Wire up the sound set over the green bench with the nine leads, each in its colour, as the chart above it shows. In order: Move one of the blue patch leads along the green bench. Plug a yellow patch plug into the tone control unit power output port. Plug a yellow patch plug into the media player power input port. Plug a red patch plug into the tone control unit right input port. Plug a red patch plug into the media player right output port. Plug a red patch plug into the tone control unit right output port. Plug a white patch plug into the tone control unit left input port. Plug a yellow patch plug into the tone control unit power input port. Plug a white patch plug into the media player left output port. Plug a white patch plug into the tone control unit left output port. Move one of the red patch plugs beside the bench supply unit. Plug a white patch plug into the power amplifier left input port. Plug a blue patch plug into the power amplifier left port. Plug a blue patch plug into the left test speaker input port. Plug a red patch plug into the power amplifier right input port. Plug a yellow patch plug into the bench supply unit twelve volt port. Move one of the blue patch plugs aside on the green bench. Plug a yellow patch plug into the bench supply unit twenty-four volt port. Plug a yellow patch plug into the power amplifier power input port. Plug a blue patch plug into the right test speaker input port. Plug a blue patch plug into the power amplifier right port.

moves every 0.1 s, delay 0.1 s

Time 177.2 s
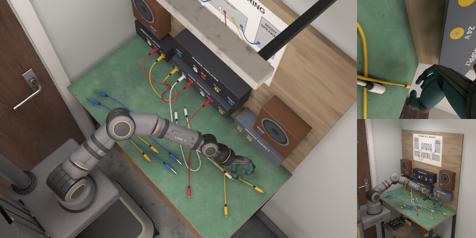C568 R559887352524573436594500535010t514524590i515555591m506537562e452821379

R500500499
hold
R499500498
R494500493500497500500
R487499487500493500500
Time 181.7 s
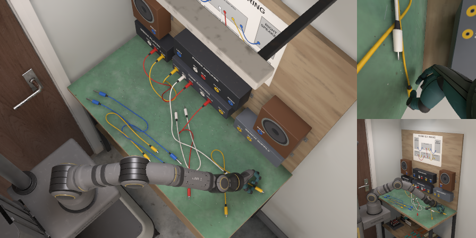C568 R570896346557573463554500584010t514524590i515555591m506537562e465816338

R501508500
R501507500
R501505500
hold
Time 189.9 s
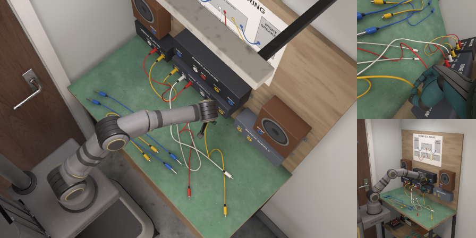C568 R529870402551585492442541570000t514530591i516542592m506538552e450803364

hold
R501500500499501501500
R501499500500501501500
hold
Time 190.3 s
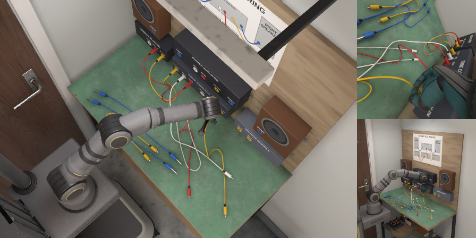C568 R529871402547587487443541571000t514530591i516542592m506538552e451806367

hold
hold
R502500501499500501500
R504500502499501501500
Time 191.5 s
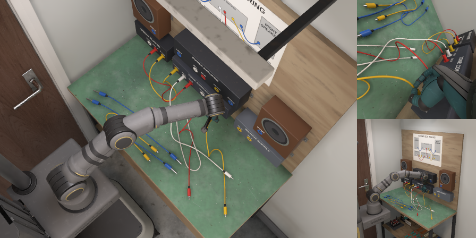C568 R531870404545588486443541572000t514530591i516542592m506538552e454811368

Rt503517490i504485488
Rt503519488i504483486
R502500501
R503500502
R504500503
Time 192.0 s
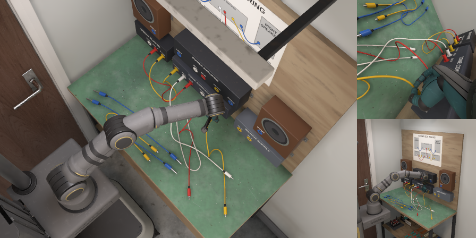C568 R531870404545588486443541572000t514530590i516542592m506538553e454811368

R504500504e502507505
R504501504
R504501505
R505501505
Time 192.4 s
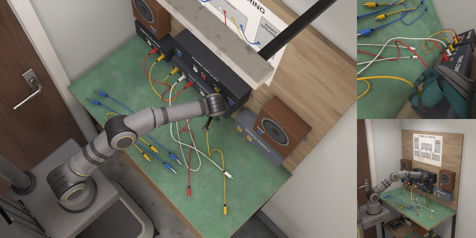C568 R532871404545588486443540572000t514530590i516542592m506538553e454812369

R506500505
R507500506
R507501506
hold
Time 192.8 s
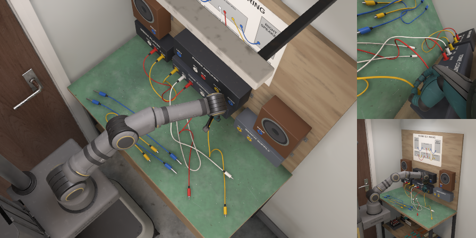C568 R533871405545588486443541572000t515530590i516542592m506538553e455814369

hold
hold
R502499504
R500499502
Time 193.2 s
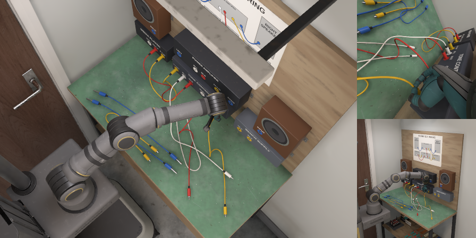C568 R533871405545588486443541572000t515530590i516542592m506538553e456815369

R498499500
R498499499
R498499499
hold
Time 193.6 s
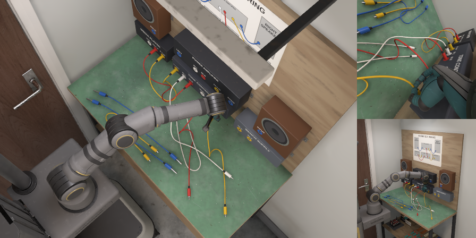C568 R532871405545588486443541572000t514530590i516542592m506538553e455813369

Rt502515492i503486490m500500499
Rt502512494i503489492
Rt502514492i503487490
Rt502512494i503489492
Rt501508496i501494495m500500502
Rt501500499i500504498m500499504
Rt500495500i498511500m499500507
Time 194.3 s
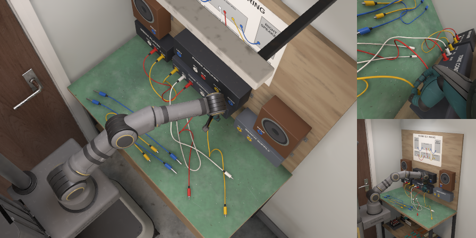C568 R532871405545588486443541572000t514530591i517542592m506538552e454813369

Rt500493500i495512500m499501506
Rt500493500i497510500m500500505
Rt500497500i499504500m500499504
hold
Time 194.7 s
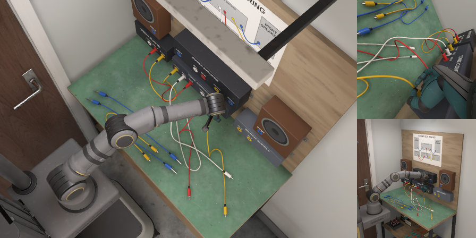C568 R532871405545588486443541572009t514524590i515554592m505538559e454812369

R500498500
R497490500m500500501
R495482498501500500500
R497483487504503500500
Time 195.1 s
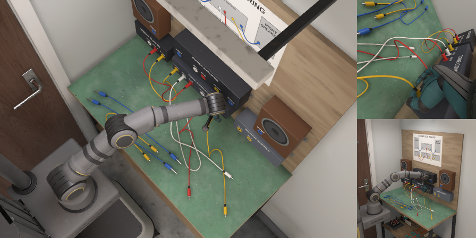C568 R532870405545588486443541572010t514524590i515555592m505536562e454812369

R502491473509507499500
R507501463513511498500
R509506461515513497500
R508508465516514497500
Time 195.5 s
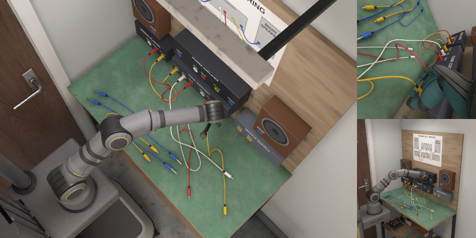C568 R532866398545589491449534579010t514524590i515555592m505536562e451805365

R507509469517514496500
R507509470516515495500
R507508471514516494500
R506507475511518495500
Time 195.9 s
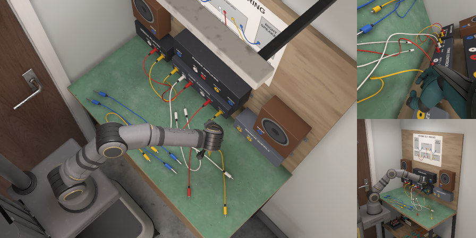C568 R535869386549587501465519592010t514524590i515555592m505536562e449800357

R505506479509520495500
R504506481507521496500
R504506481506521495500
R504506481506521495500
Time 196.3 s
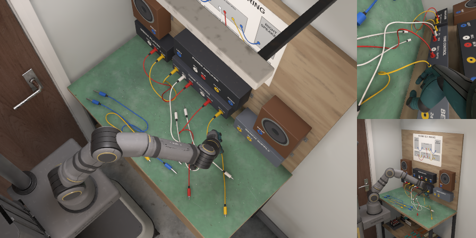C568 R537871379554584500485509598010t514524590i515555592m505536562e446796353

R505506481506521494500
R505506482505522494500
R505506483504522494500
R504506485504522493500
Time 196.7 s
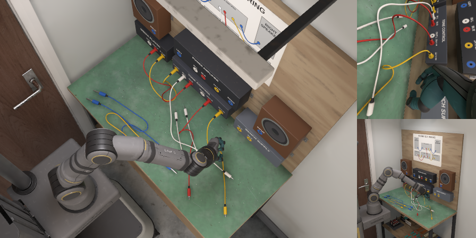C568 R539873371558581491515501599010t514524590i515555592m505536562e443793350

R504506485503521494500
R505508484502521496500
R506511484500521499500
R506513487498521502500
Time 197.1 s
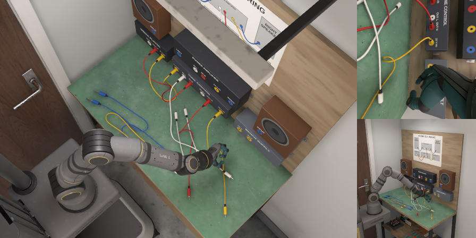C568 R541876365560577478540495592010t514524590i515555592m505536562e442792350

R506515492498520504500
R504520496498515504500
R503524498499510503500
R502523499
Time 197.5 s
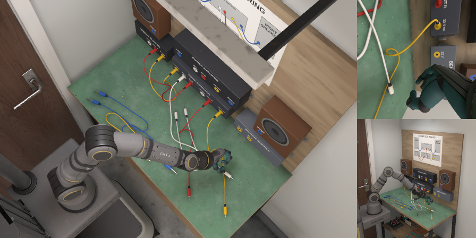C568 R542881361550579464561498580010t514524590i515555592m505536562e444794354

R502518499
R501512500
R500507500
hold
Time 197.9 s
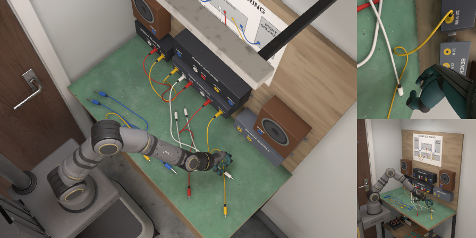C568 R543888361547579461564499577010t514524590i515555592m505536562e446798359

R500501500
hold
hold
R500507500501499501500
R500513499501498502500
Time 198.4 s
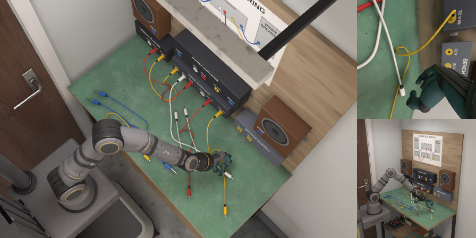C568 R543889361548579461564499577010t514524590i515555592m505536562e447799360

R501517499502497503500
R501515499502497502500
R500512499
R500510499
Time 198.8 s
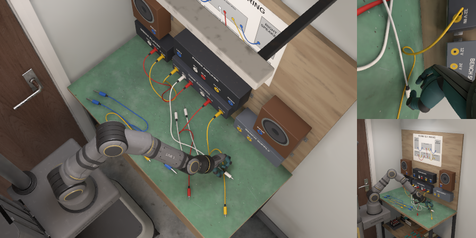C568 R543894361547581464562500579010t514524590i515555592m505536562e450801359

R500509499
R501508499
hold
R500502499
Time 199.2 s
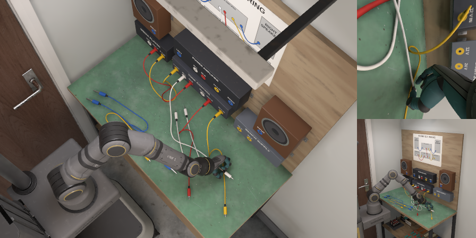C568 R543898360547581465561499579010t514524590i515555592m505536562e451803359

hold
Rt500502500i500497500
Rt500505500i500495500
hold
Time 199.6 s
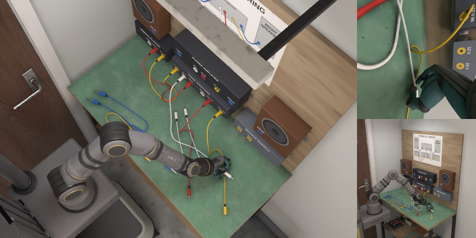C568 R543898360547581465561499579009t514524590i515555592m505536562e452803360

Ri500495500
Ri500495500
Ri501495500
Rt500501500i501495500
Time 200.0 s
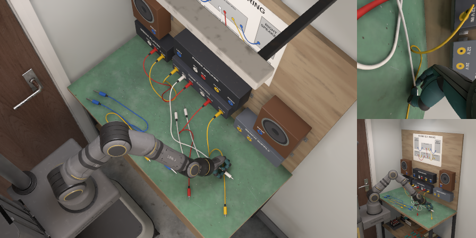C568 R543898360547581465561499579002t514529590i515549592m505536562e452803360

Rt501501499i501497498
Rt502509495i502491494m500500498
Rt502516490i503486489m500500497
R500499500t502518490i503484489
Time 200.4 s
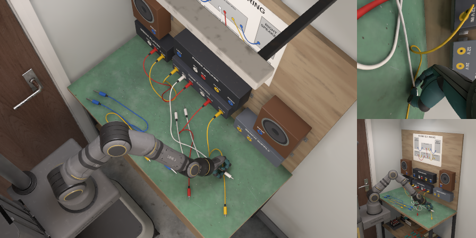C568 R543898360547581465561499579000t515529590i516545591m505537562e452803360

R500496500m500500497
R499491501m500500497
R497485502t503518489i504483488
R495480503m500500497
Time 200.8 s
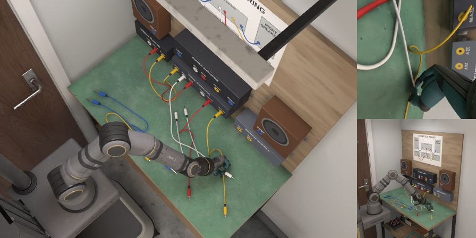C568 R543898360547581465561499579000t514530590i516545592m505537559e451802359

R495477504
R495478504
R497485503t504519488i504482486m500500498
R498492502
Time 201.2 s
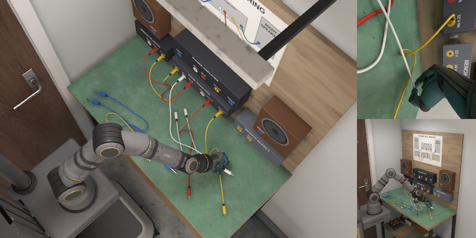C568 R541891361547581465561499579000t513530591i516545592m505537556e447798357

hold
Rm500501498
hold
R499499500
R493495503499499501500
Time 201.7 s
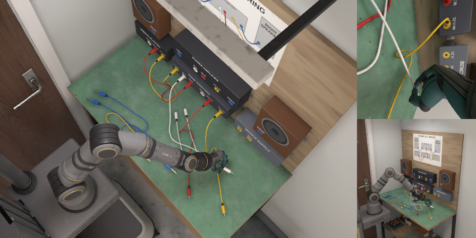C568 R540888362547581465561499579000t513530591i516545593m505537553e446796356

R485489507497497501500
R476482512496495501500
R468476515495493500500
R460471519494492501500
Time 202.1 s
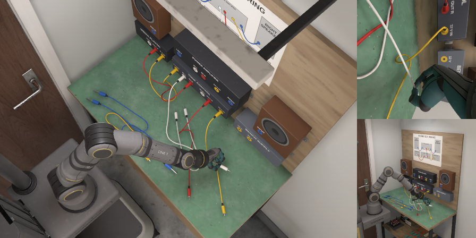C568 R536885364547581464559502581000t513530591i516545593m505538552e441793355

R454468522493491501500
R450467525493491501500
R449468528493490501500
R449474534492490501500
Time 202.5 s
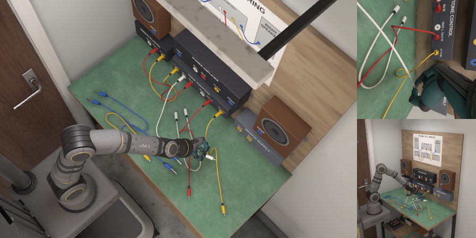C568 R521874371551578463550508586000t513530591i516545593m505538552e426785349

R450481539492489501500
R451489545492489501500
R453493548492489501500
R454496550492490501500
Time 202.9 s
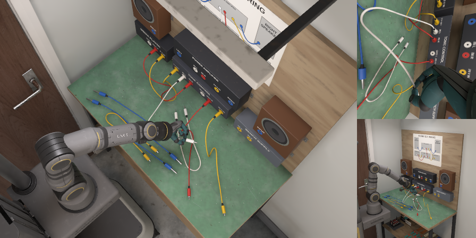C568 R503865384556575463538517591000t513530591i516545593m505538552e413781343

R455497551493490501500
R455497550493490501500
R456497550494490501500
R457497551493489500500
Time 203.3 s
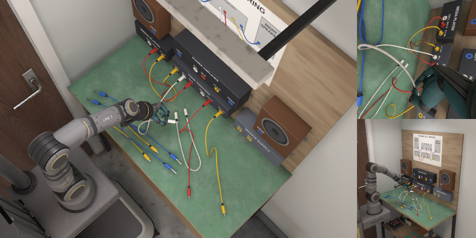C568 R487864401560571463527525593000t513530591i516545593m505538552e410781343

R458497551493488500500
R463498549491486500500
R469499546490484500500
R475501543489482500500
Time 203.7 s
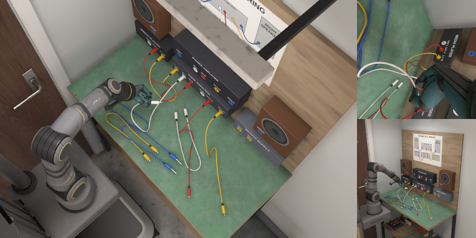C568 R472863419565568466513534593000t513530591i516545593m505538552e412782349

R478502541489480500500e515507523
R480502540489480500500
R481502540489480499500
R481502540489480499500
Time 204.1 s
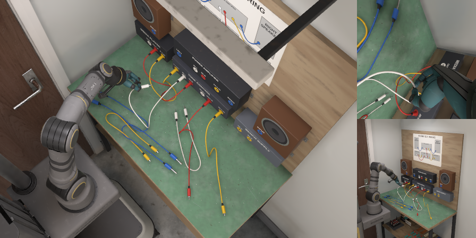C568 R463863434572563472493547588000t513530591i516545593m505538552e417784357

R481502540490479499500
R483502538490479499500
R485502536490480499500
R488503535491481498500
